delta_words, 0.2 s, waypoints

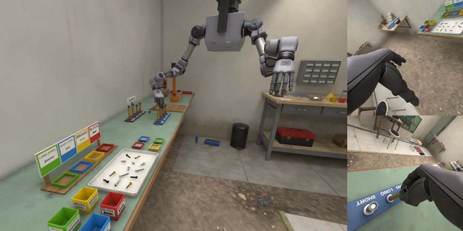R -101 349 1324, 0 100 1, 43 0 -90, 10, tips 15 35 124, 22 61 125, 5 60 125, -11 40 60, -27 38 54. L 458 110 740, 0 100 0, 53 0 85, 96, tips 15 12 123, 26 -105 124, 5 -106 125, -16 -106 122, -40 -102 103. Base. Camera 464, 1 31 95, 100 -2 0

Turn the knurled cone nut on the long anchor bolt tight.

R right 2 away 2 cw 28 close 10t502516494i499492497m500492496r500501497l500501499 L right 1t500500500
